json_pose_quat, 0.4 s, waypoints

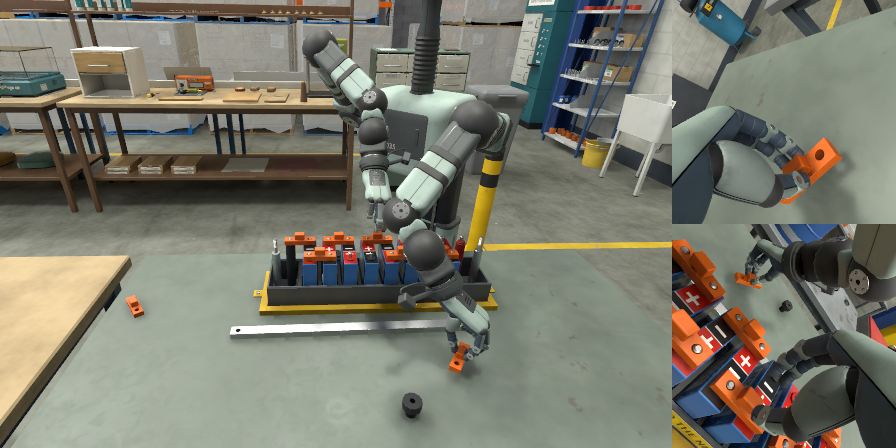R 429 145 170, 4 -1 -100, 69 72 2, 28, tips 13 19 104, 20 59 105, 6 60 105, -8 34 55. L 529 415 48, 1 0 -100, 25 -97 0, 9, tips 12 -29 105, 20 -49 106, 5 -51 105, -9 -35 48. Base. Camera 1062 576 572, -66 -58 -47, -67 74 2
{"right": {"position": [0.429, 0.145, 0.170], "rotation": [0.022, 0.372, 0.928, 0.003], "gripper": 0.028, "thumb": [0.013, 0.019, 0.104], "index": [0.020, 0.059, 0.105], "middle": [0.006, 0.060, 0.105], "ring": [-0.008, 0.034, 0.055]}, "left": {"position": [0.529, 0.415, 0.048], "rotation": [0.001, 0.992, 0.124, 0.003], "gripper": 0.009, "thumb": [0.012, -0.029, 0.105], "index": [0.020, -0.049, 0.106], "middle": [0.005, -0.051, 0.105], "ring": [-0.009, -0.035, 0.048]}, "base": [0.000, 0.000, 0.000]}

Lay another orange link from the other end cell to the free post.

{"right": {"thumb": [0.013, 0.018, 0.104], "index": [0.020, 0.058, 0.105], "ring": [-0.008, 0.034, 0.054]}, "left": {"rotation": [0.001, 0.992, 0.124, 0.004], "gripper": 0.000, "thumb": [0.015, -0.047, 0.098], "index": [0.018, -0.040, 0.102], "middle": [0.005, -0.044, 0.101], "ring": [-0.009, -0.035, 0.047]}, "base": [0.001, -0.003, 0.010]}
